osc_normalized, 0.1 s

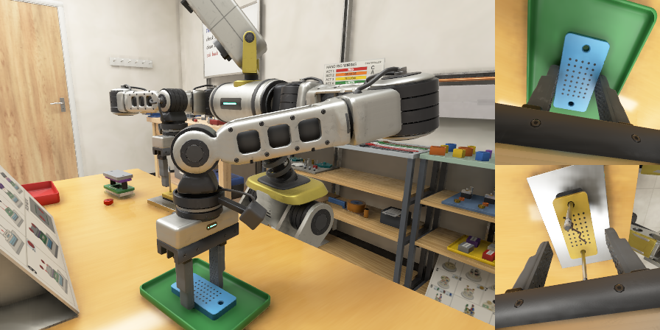R 273 -9 77, -1 1 -100, -96 -29 0, 67. L 380 391 18, 0 0 -100, 96 29 0, 45. Base. Camera 530 752 290, -52 -82 -22, -84 54 0

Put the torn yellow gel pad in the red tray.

[0.000, -0.001, -0.071, 0.000, 0.000, 0.000, -0.22, 0.000, 0.000, 0.000, 0.000, 0.000, 0.000, 0.37, 0.000, 0.000, 0.000]
